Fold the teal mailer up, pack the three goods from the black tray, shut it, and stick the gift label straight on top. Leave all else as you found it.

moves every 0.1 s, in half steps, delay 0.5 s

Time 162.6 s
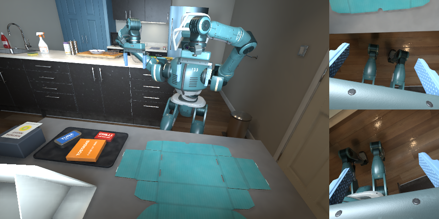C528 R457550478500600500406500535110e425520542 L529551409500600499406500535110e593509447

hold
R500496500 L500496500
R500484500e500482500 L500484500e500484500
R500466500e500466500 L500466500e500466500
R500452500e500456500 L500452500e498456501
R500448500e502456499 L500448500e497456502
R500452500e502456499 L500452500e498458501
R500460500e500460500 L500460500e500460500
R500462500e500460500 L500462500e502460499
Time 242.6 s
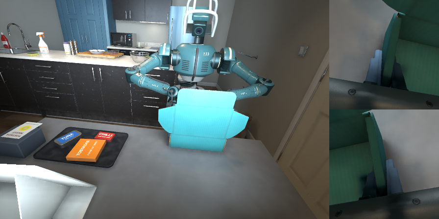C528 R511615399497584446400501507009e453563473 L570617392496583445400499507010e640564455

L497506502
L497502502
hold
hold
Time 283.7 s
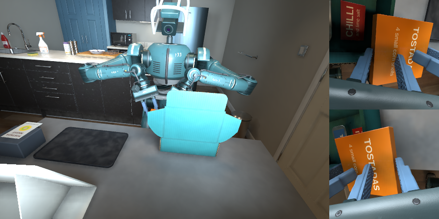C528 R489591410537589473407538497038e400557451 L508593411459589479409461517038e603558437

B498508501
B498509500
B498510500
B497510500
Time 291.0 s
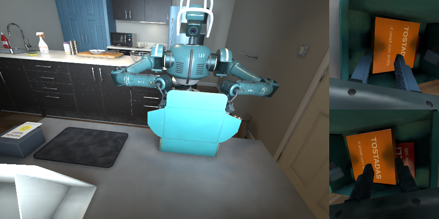C528 R518595394538588473408538494036e439559455 L547598394457588480410461521036e636560441

R439444487478422507500 L552444472474576495500
R442448477478424507500 L548450460474574495500e478466484
R457468452478430507500 L530468438475568494500
R471488427481438508500 L513486419476562496500
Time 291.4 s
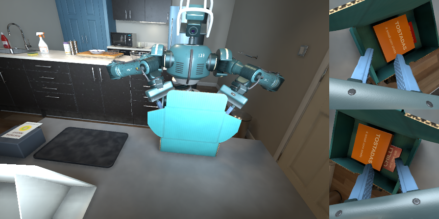C528 R506578393545587480420529447036e433552458 L558581390452587488430471565036e641553443

R484500441488458507500 L503500439485542497500
R495502474494482502500 L502502473
L501500494496502498500
hold
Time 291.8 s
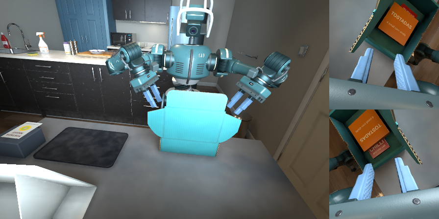C528 R492566390548587491462512408036e434546457 L570568384451587499477488597036e638547441

hold
hold
hold
R503500500
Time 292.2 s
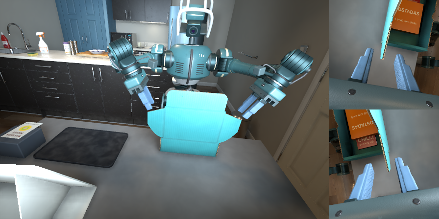C528 R488564379547588498492501400036e445542449 L572567372453588506508498600036e626542435

L500500500
hold
hold
R509520498498500501500 L489518506
R518540496 L480538510497500500500
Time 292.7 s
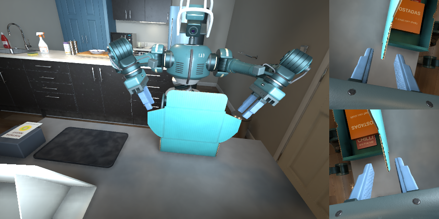C528 R488564379547588497492501400036e445542449 L572567372453588504508499600036e626542435

R522550496 L476548508
R525546496500498500500 L475546504
R524546499 L474546502
R522542498 L476544501
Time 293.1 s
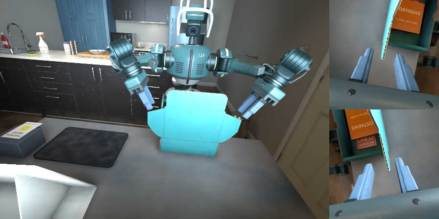C528 R489564379547588497492501400036e445542449 L572567372453588504508499600036e626542435

R513528500 L486528501
hold
R500500500
L500498500
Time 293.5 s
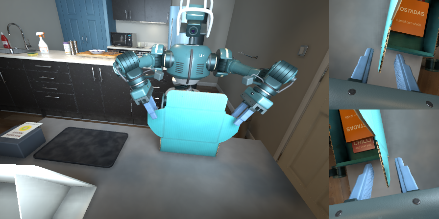C528 R494574378546589497493500400036e446547449 L566577374453588503508501600036e627547435

hold
hold
hold
L500498500
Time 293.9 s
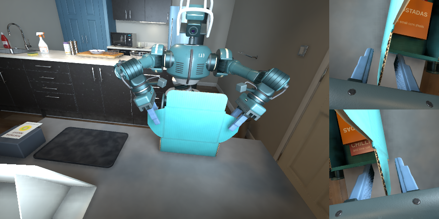C528 R496579378546589497493500400036e446550449 L564582374453588503508501600036e626551435

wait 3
R500500500500500500492 L500500500500500500492
Re497496502
hold
R500500500500500500492 L500500500500498500492
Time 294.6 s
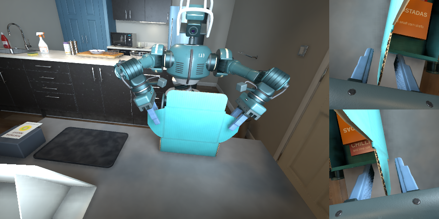C528 R496579378546589497492500400036e447550449 L564581374453588503508501600036e626551435

hold
R500500500500500500492 L500500500500500500492
Le504492502
R500500500500500500495 L500500500500500500495
hold
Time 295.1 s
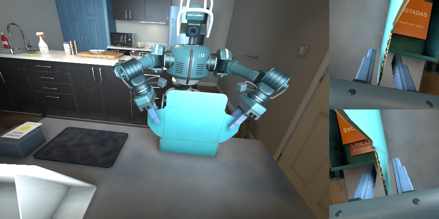C528 R496579378546589497493500400028e446549449 L564581374453588503508501600028e626551435

R500498500500500500497 L501500502501500502497
hold
hold
R500500503500514500500 L500500503498488501500
